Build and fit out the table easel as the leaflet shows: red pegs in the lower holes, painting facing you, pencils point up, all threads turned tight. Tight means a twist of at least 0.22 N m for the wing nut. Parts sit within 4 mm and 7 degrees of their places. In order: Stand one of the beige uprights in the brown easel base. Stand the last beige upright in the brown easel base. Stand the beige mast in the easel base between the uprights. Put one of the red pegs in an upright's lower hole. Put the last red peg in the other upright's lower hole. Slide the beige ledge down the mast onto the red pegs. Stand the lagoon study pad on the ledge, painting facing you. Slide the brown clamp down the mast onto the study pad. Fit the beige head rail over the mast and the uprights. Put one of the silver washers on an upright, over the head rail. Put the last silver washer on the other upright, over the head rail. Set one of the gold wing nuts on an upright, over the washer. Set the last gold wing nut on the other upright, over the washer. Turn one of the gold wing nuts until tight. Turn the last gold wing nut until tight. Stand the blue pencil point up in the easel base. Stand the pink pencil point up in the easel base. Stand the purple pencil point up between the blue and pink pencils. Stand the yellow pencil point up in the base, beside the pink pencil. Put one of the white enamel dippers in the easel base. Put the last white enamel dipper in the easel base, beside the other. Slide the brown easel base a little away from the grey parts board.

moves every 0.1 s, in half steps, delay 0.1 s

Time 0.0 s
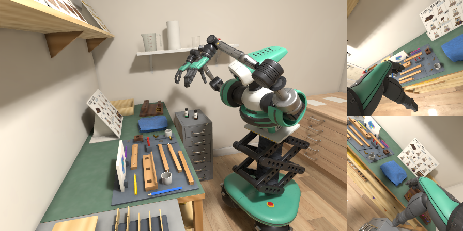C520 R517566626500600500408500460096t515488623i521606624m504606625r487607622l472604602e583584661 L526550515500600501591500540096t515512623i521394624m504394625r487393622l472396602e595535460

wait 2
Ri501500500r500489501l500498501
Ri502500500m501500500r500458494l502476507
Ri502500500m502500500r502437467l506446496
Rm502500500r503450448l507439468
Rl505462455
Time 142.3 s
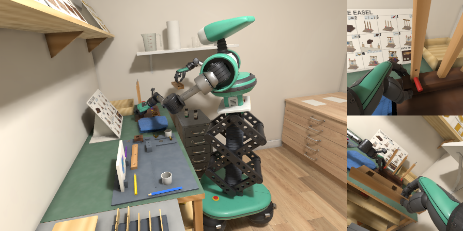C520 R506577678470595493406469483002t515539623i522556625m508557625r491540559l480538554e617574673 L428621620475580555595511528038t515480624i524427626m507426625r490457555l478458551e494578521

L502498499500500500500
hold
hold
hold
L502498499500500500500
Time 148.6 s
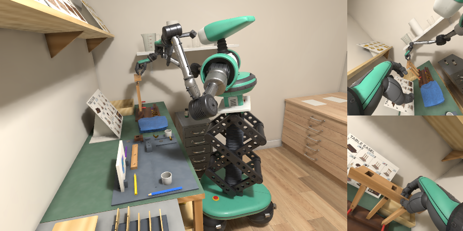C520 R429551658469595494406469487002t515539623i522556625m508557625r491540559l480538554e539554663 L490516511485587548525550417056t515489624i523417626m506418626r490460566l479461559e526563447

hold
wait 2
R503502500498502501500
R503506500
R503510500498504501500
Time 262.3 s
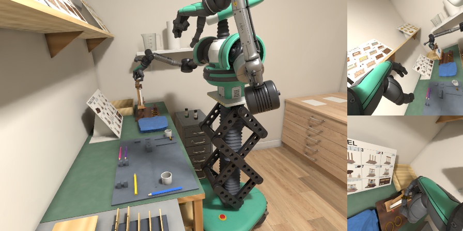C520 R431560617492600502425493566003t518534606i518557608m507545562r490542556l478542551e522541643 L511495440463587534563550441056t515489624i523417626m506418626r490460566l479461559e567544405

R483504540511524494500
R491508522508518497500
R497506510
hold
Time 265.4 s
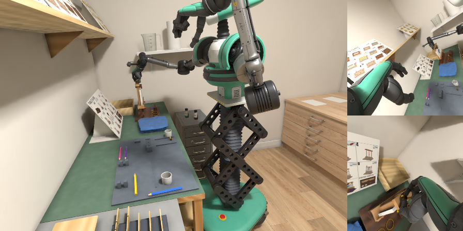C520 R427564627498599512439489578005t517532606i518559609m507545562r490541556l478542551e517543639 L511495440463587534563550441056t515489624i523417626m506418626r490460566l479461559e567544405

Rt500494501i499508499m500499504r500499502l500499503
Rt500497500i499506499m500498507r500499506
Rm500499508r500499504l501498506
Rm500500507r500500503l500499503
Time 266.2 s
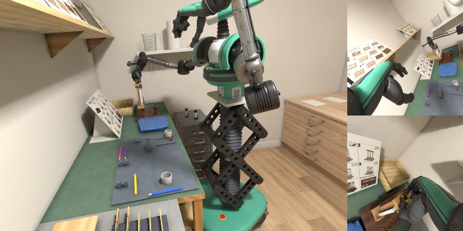C520 R427563626498599512436489576013t517527606i517567607m507544573r490541564l478540557e517543639 L511495440463587534563550441056t515489624i523417626m506418626r490460566l479461559e567544405

R489438448506448501500l501500501
R492426436508436501500r500499501
R499426428512426499500l500499501
R508430424512422499500l500499501
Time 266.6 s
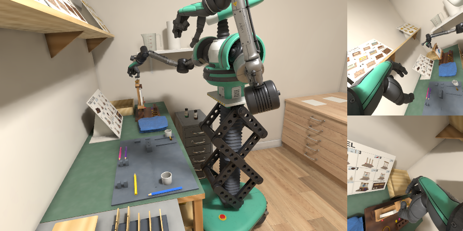C520 R424551617493599514414487550013t517527606i517567607m507544574r490541566l479540559e516540640 L511495440463587534563550441056t515489624i523417626m506418626r490460566l479461559e567544405

R519438421512422499500e502474509
R527448422512424499500
R534458422512424499500
R543470421509422498500
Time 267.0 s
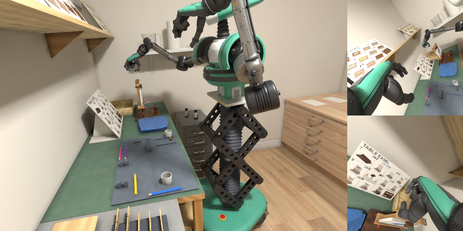C520 R428537600484597518401486491013t517527606i517567607m507544574r490540566l479539560e516535642 L511495440463587534563550441056t515489624i523417626m506418626r490460566l479461559e567544405

R549478419507422500500
R553488418507422500500
R555500414504422499500
R557510410500422500500
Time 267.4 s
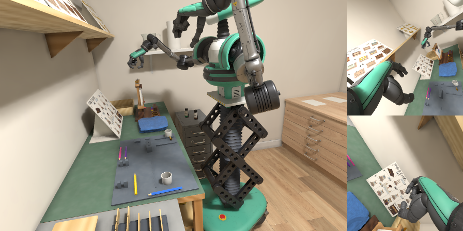C520 R438533583476596514420488441013t517527606i517567607m507544574r490540566l479539560e517535643 L511495440463587534563550441056t515489624i523417626m506418626r490460566l479461559e567544405

R558524407499422498500
R557536405498422497500
R554552402498422494500
R554564402498422491500
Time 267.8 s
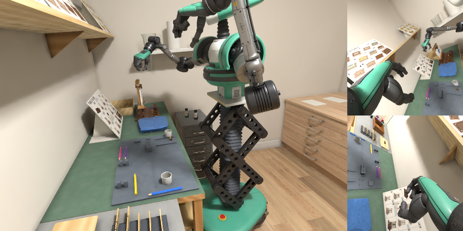C520 R449539564473596500462489408013t517527606i517567607m507544574r490540566l479539560e515541639 L511495440463587534563550441056t515489624i523417626m506418626r490460566l479461559e567544405

R555576404501424492500
R555586409504424489500
R555594417507424490500
R555598424510426490500
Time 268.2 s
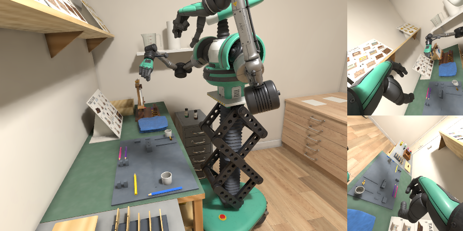C520 R461554545482598490514492401013t517527606i517567607m507544574r490540566l479539560e508551628 L511495440463587534563550441056t515489624i523417626m506418626r490460566l479461559e567544405

R558602434511426492500
R557602443512424493500
R556602451512424493500
R555600457514424495500
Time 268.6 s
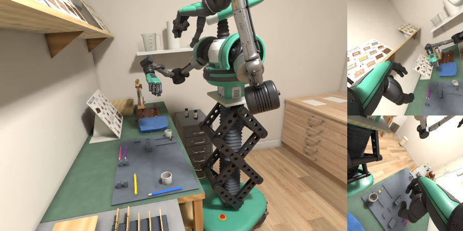C520 R471573533491599491556497417013t517527606i517567607m507544574r490540566l479539560e504557618 L511495440463587534563550441056t515489624i523417626m506418626r490460566l479461559e567544405

R551600465512424496500
R547596470509424498500e479512438
R542594476506424498500e475498446
R534590479506424498500e466482448
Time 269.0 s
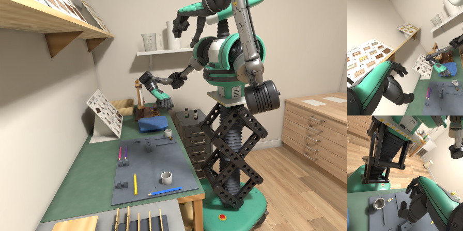C520 R483595525498600497593500464013t517527606i517567607m507544574r490540566l479539560e499561602 L511495440463587534563550441056t515489624i523417626m506418626r490460566l479461559e567544405

R526588485504424499500e463474443
R519586486503424500500e465472436
R512580486502426499500e474480432
R505572486500430497500e479482428
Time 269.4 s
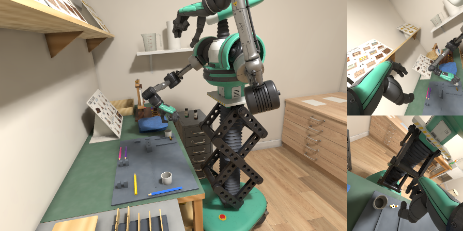C520 R488611523500600500600500510013t517527606i517567607m507544574r490540566l479539560e493557593 L511495440463587534563550441056t515489624i523417626m506418626r490460566l479461559e567544405

R500562490500438497500e485484434
R496550491499448498500e493490443
R494536492500458500500
R495526494500470500500
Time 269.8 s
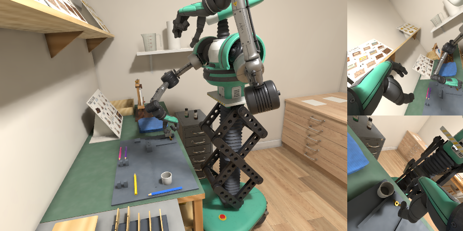C520 R488625520503600501584497554013t517527606i517567607m507544574r490540566l479539560e491554577 L511495440463587534563550441056t515489624i523417626m506418626r490460566l479461559e567544405

R495514496500482500500
hold
hold
R500500500500500500500
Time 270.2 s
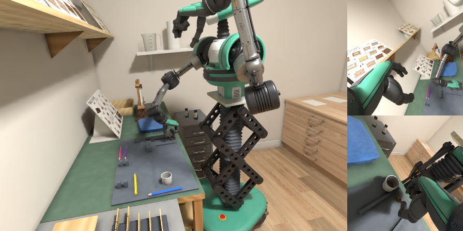C520 R487628520502600502577497564013t517527606i517567607m507544574r490540566l479539560e491554574 L511495440463587534563550441056t515489624i523417626m506418626r490460566l479461559e567544405

hold
hold
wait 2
R500506500
R498510501
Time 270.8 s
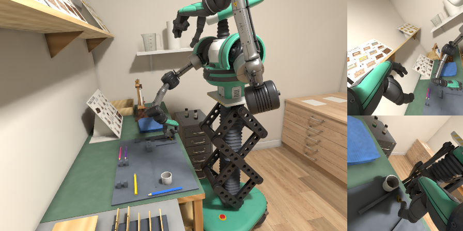C520 R487628520503600502577497564013t517527606i517567607m507544574r490540566l479539560e491555574 L511495440463587534563550441056t515489624i523417626m506418626r490460566l479461559e567544405

R498512501501500502500
R497510500
R499510498
R500510500
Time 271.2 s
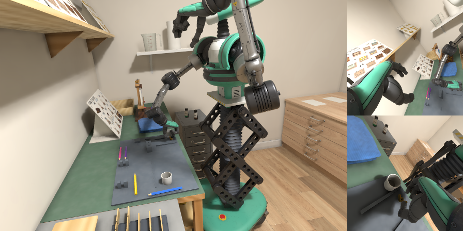C520 R487630520502600502577497564013t517527606i517567607m507544574r490540566l479539560e492555573 L511495440463587534563550441056t515489624i523417626m506418626r490460566l479461559e567544405

R498510501
R498510501501500502500
R498510501
R500512500
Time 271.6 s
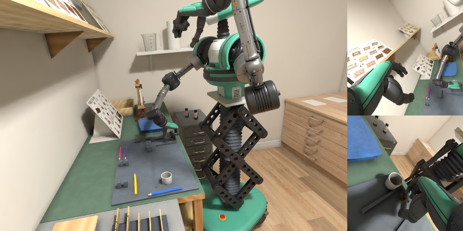C520 R486633520501600503577497564013t517527606i517567607m507544574r490540566l479539560e492556572 L511495440463587534563550441056t515489624i523417626m506418626r490460566l479461559e567544405

R500510500
R500510500
R500508500
R500506500
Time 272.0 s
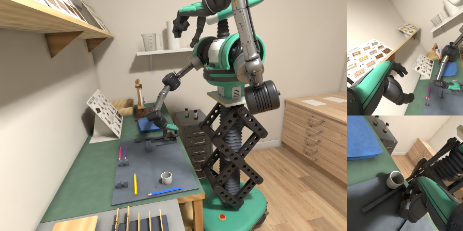C520 R486635520501600503577497564013t517527606i517567607m507544574r490540566l479539560e493557571 L511495440463587534563550441056t515489624i523417626m506418626r490460566l479461559e567544405

R500506500
R500506500
R500500500
Rt500499501
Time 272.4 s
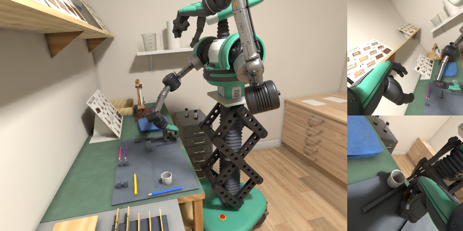C520 R486636520501600503577497563012t518527606i517567607m507544574r490540566l479539560e493557571 L511495440463587534563550441056t515489624i523417626m506418626r490460566l479461559e567544405

hold
hold
hold
Rt499499501
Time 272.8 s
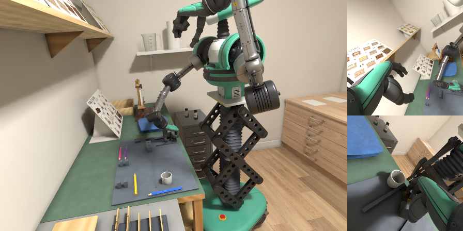C520 R486635520501600503577497564013t518527606i517567607m507544574r490540566l479539560e493557571 L511495440463587534563550441056t515489624i523417626m506418626r490460566l479461559e567544405

hold
Rt500504500i501495500
Rt500505500
Ri500495500
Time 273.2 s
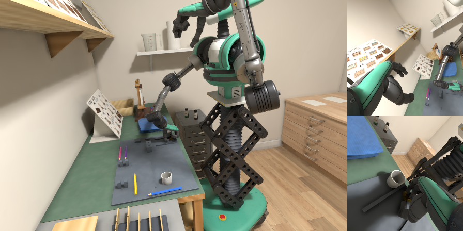C520 R486635520501600503577497563012t517528606i517566607m507544574r490540566l479539560e493557571 L511495440463587534563550441056t515489624i523417626m506418626r490460566l479461559e567544405

Ri500495500
hold
Rt500502500i500495500
Rt500503500i500500501
